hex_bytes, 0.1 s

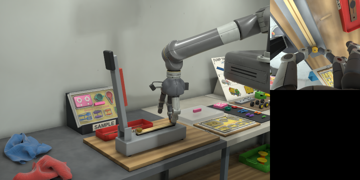R 163 428 1319, 0 100 0, -15 0 99, 18, tips 0 -22 175, 30 106 170, 0 20 177, -30 105 171. Camera 543, 0 23 97, 100 -1 0

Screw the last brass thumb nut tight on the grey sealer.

8008008008007FFA5DFA98008008008007E5812800800800800800800
